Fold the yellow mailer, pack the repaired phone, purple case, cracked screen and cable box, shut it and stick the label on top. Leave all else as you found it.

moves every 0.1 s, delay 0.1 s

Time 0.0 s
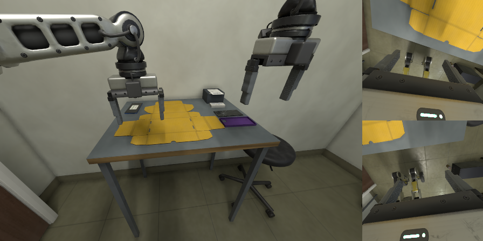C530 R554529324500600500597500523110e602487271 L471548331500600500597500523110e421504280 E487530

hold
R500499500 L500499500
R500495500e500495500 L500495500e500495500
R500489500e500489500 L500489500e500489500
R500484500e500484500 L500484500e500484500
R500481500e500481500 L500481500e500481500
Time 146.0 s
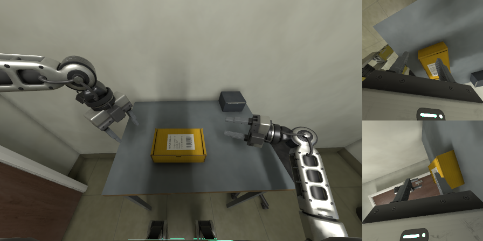C548 R543592325411521540516597484060e582601235 L454588314518598500555490583070e386516276 E500548

done
